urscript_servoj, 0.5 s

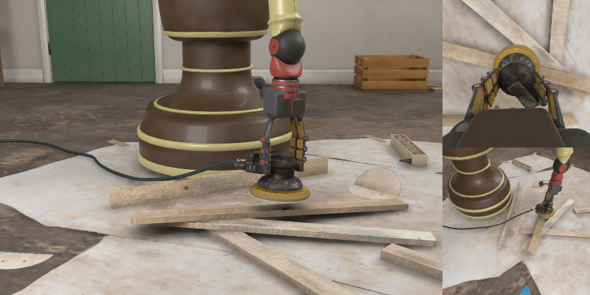R joints -25 96 13 59 -16 11 1, 553 223 147, 5 -3 -100, 63 -78 6, 78. Torso joints 20. Camera 1802 228 505, -96 -12 -25, -12 99 -1
servoj([-0.4284, 1.6735, 0.2188, 1.0241, -0.2734, 0.1864, 0.0177])
rq_move(105)
set_torso([0.020])

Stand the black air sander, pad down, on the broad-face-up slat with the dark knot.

servoj([-0.4327, 1.7354, 0.1983, 0.9635, -0.2534, 0.2019, 0.0011])
rq_move(135)
